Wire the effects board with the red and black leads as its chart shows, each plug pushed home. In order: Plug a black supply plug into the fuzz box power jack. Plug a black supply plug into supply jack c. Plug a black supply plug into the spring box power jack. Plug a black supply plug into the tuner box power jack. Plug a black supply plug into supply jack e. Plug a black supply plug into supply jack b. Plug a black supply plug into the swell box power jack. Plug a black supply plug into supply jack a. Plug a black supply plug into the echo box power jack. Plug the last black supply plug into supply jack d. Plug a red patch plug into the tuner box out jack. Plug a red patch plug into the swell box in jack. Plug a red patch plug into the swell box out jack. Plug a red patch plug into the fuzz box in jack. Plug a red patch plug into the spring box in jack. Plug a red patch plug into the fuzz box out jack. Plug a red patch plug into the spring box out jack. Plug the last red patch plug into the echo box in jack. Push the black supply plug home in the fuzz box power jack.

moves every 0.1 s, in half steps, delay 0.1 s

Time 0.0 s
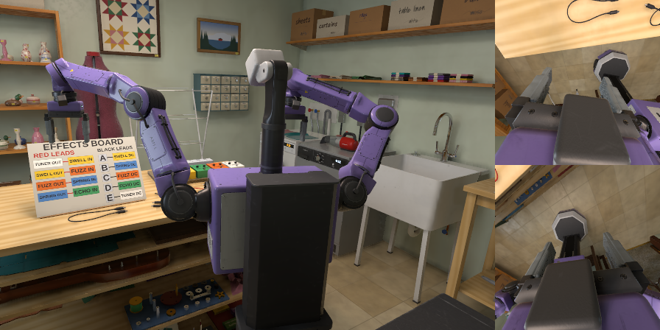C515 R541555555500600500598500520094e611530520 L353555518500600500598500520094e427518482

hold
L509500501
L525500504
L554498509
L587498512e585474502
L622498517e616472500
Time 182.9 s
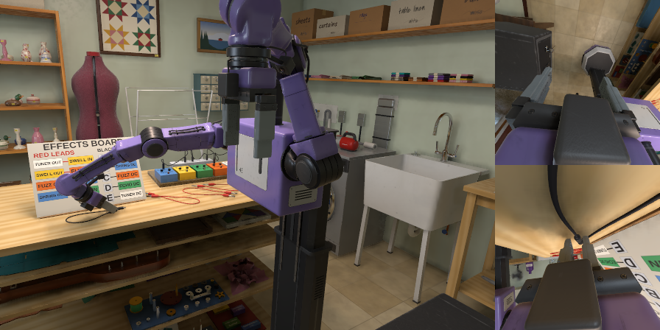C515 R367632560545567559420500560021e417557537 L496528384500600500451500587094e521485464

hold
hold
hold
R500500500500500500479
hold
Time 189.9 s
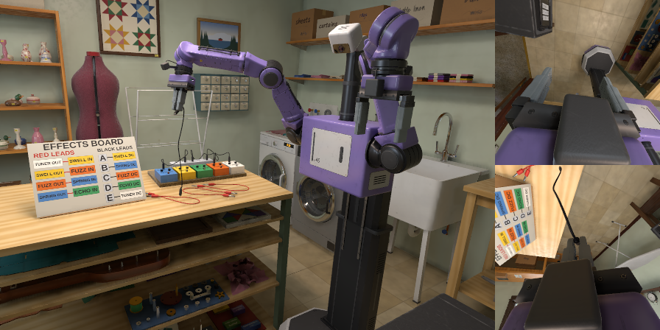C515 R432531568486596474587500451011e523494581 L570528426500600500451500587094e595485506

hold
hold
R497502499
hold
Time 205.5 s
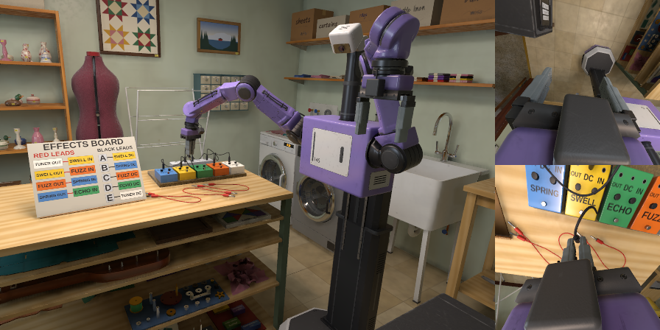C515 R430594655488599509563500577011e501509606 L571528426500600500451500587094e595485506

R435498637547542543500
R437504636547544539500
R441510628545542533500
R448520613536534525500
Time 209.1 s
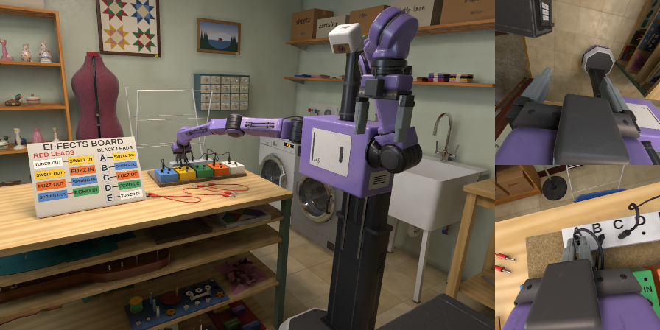C515 R406614703469574559588500547011e489552622 L570528427500600500451500587094e595485506

R501510502
R501512502
hold
R501514502
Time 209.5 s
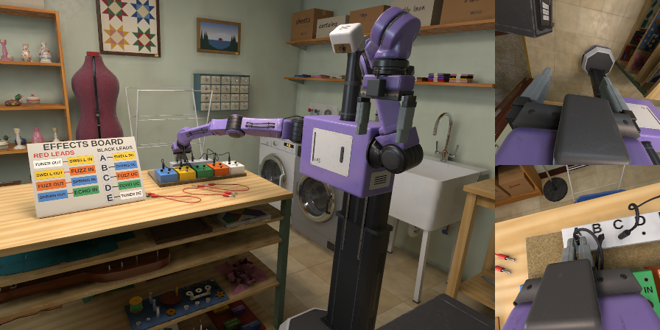C515 R406614703468574560588500547011e489553623 L571528426500600500451500587094e595485506

hold
hold
R501506502
R501500502
R501496497
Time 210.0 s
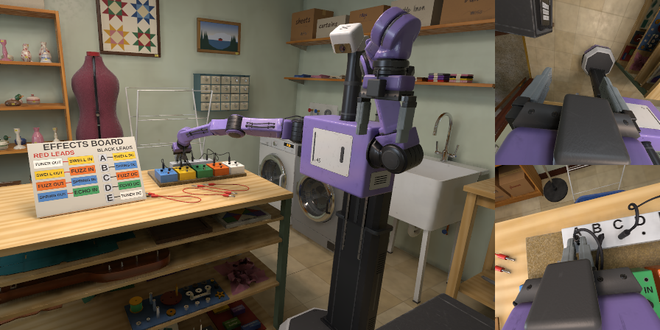C515 R406614703468573560588500547011e489553622 L571528426500600500451500587094e595485506

R504494492
R504498492
R504502492
R501506496
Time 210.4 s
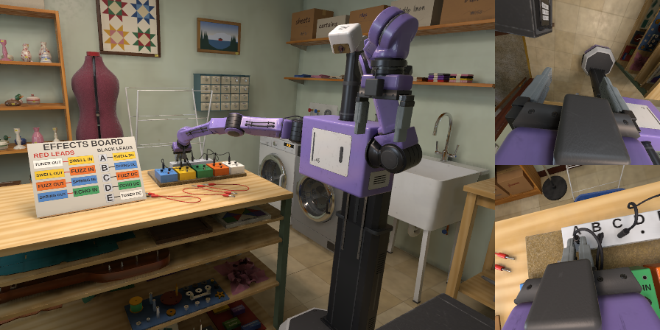C515 R407614702469574559588500547011e489551621 L570528427500600500451500587094e595485506

R499510498
hold
hold
hold
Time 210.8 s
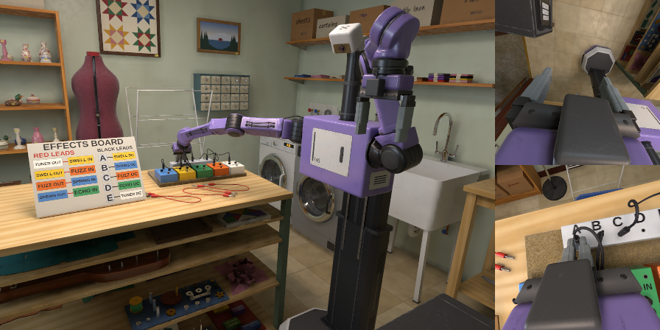C515 R407614702468574559588500547011e489552621 L571528427500600500451500587094e595485506

R500504500498506501500
R500506500500510500500
R501512502500504500500
R501520502499494498500e500512500 Le501500502
R501524502497484499500
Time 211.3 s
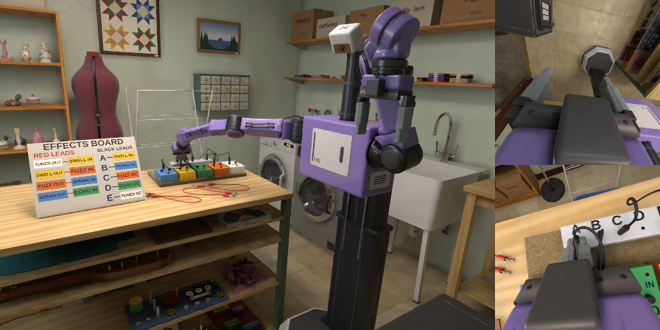C515 R407615702470574561590500544011e489553621 L571528427500600500451500587094e595485506

R501526504497480499500
R499524504497492497500
R499522503497506497500
R499506503497512497500
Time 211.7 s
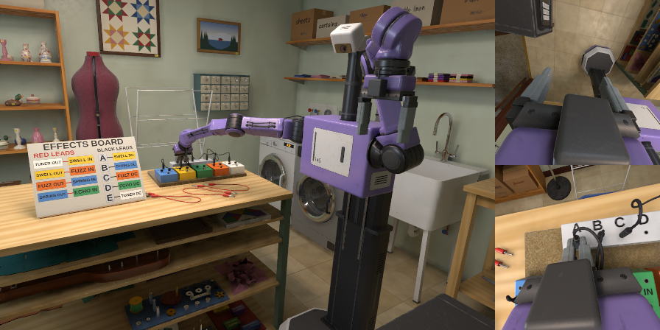C515 R407616702464573558586500552011e488552620 L571528426500600500451500587094e595485506

R500496500
R503492501
hold
hold
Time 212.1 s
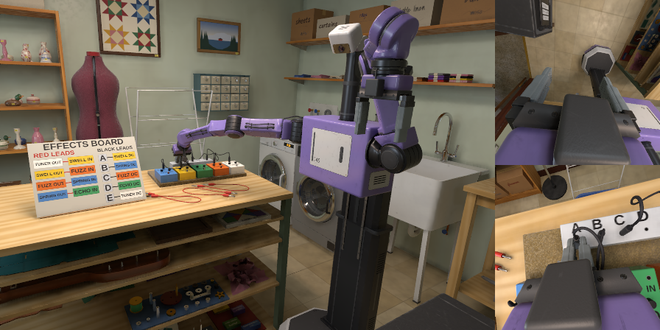C515 R407616702469575559588500547011e488553620 L570528427500600500451500587094e595485506

hold
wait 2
R502494499
R502496499503502501500
R499502498508506504500
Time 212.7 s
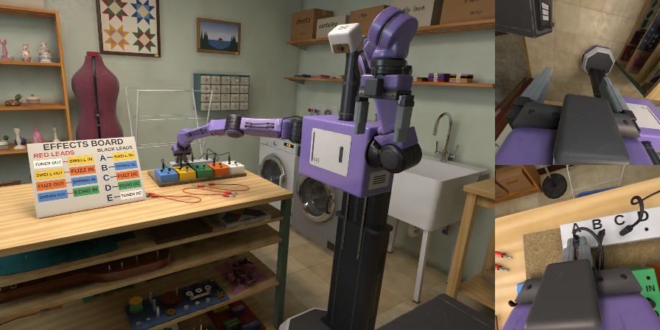C515 R407616702469575558588500547011e488552620 L570528427500600500451500587094e595485506

R500508500510508505500
R501512502500498500500
R499514504487486492500
R501516504489488493500
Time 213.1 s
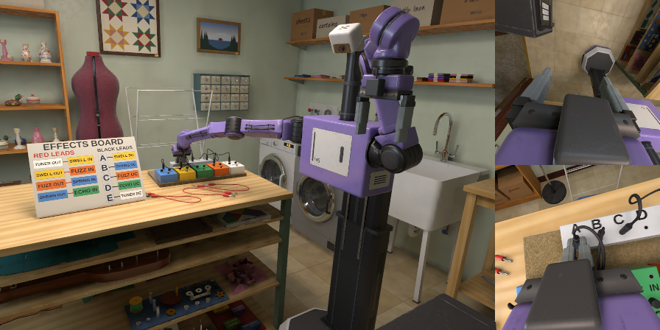C515 R407616702469572562589500545011e488555619 L571528426500600500451500587094e595485506

R501516504502500499500
R501516504505506502500
R501514502500506500500
R501504502
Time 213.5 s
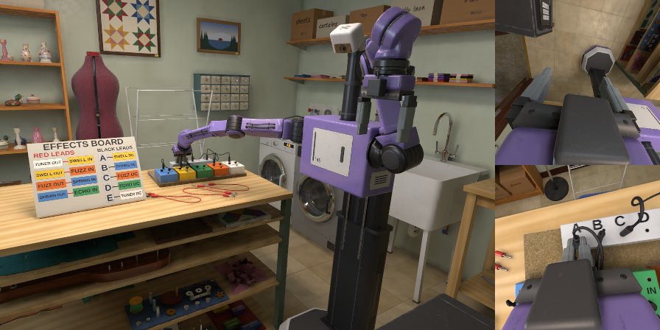C515 R407617702467572560588500548011e488554620 L571528426500600500451500587094e595485506

R503494501
R503492501
hold
hold
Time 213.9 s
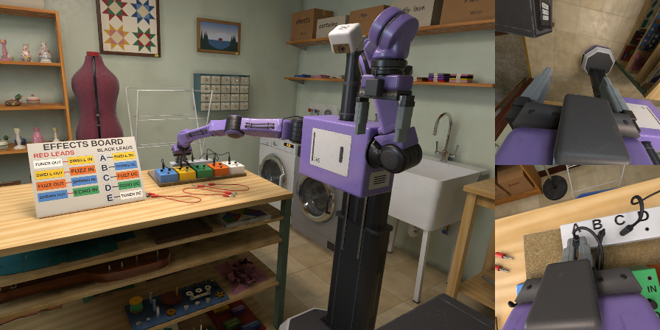C515 R407616702468574559588500547011e488553620 L570528427500600500451500587094e595485506

hold
R502492499502500499500
hold
hold
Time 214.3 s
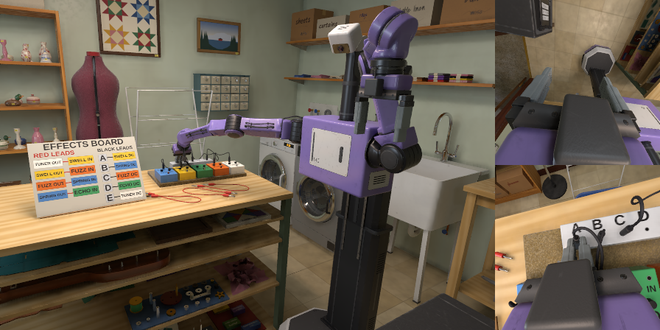C515 R407616702469575558588500547011e489552621 L570528427500600500451500587094e595485506

hold
R504492499503500501510
R504492499503500501509
hold
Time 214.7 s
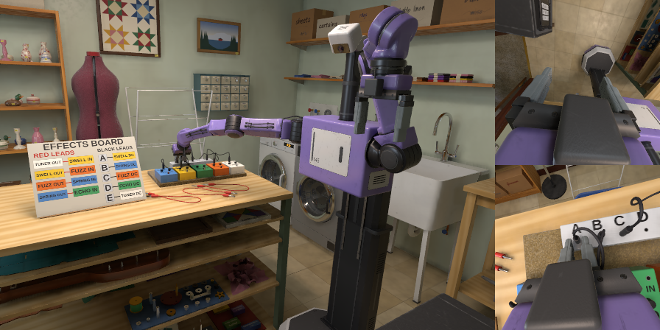C515 R407616702469575559588500547021e489553621 L570528427500600500451500587094e595485506

hold
R499498498
R502492493
R510474480497500499500
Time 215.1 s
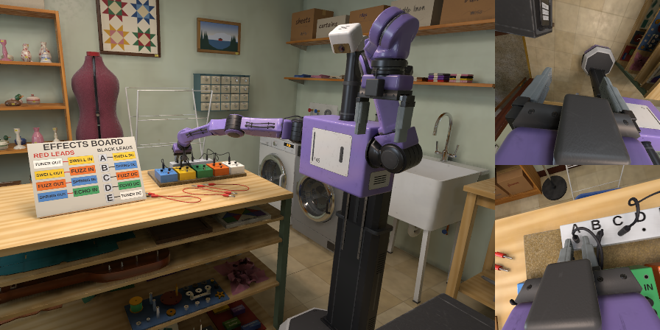C515 R407615702469574559588500547020e488552620 L570528427500600500451500587094e595485506

R519454464495500498500
R526434453490502495500
R534420446482506491500
R542420451472514486500
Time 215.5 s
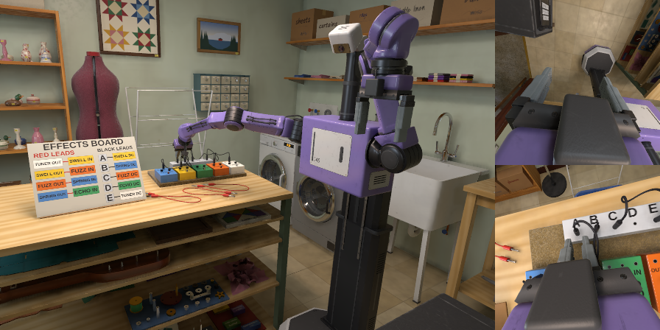C515 R410607696470577557588500547020e488543614 L570528427500600500451500587094e595485506

R548430462461526484500
R555450477454538482503
R562470489450548484500
R564486497449556486500
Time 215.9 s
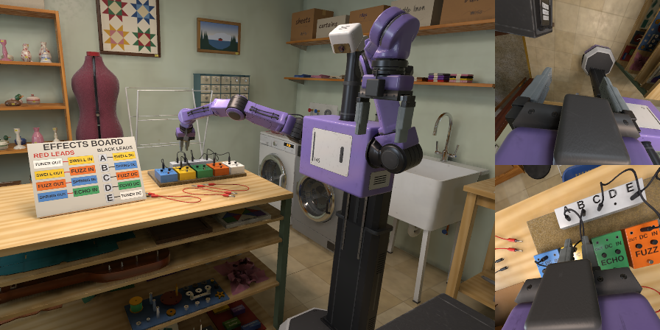C515 R418596690485590542595501533020e491531614 L571528426500600500451500587094e595485506

R563492499448560491500
R561494500447560495505
R561492500449560501500
R559492499449560505500
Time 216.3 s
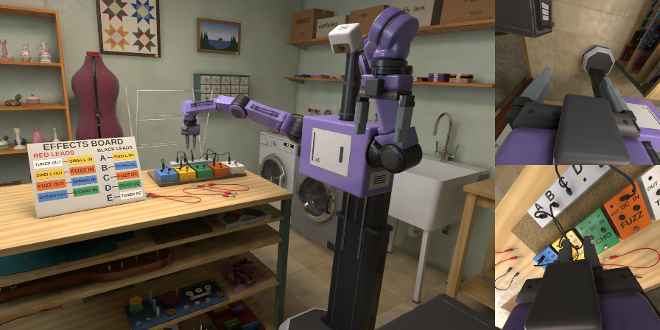C515 R429594690499599515600501499025e494531628 L570528427500600500451500587094e595485506

R556490497448560509500e536482555
R552490499450560513500
R551490499452560519500
R547488501455558522503
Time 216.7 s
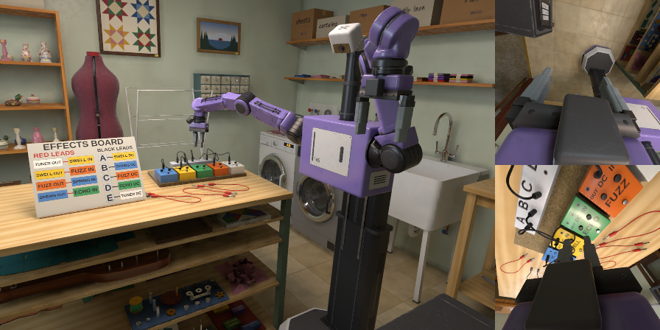C515 R438593690494599487593501464025e500528638 L570528427500600500451500587094e595485506

R545488501456558526500
R544486504460558531504
R544486506461560535500e555440513
R541484507466556535500e542448498
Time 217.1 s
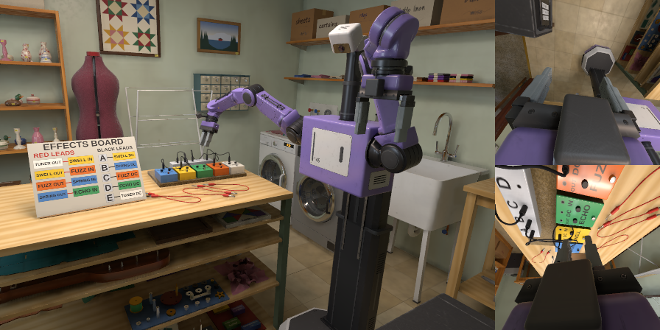C515 R446591691471590468575501434029e509518644 L570528427500600500451500587094e595485506

R539484510471552533500e526460489
R530486508480542528500e514470485
R522492509486530522500e506480487
R513494506492518513500e502490493
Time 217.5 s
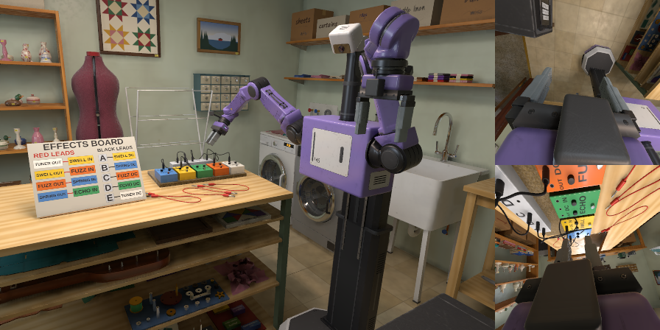C515 R452588692445576467552500415029e515510643 L571528427500600500451500587094e595485506

hold
hold
hold
hold
hold
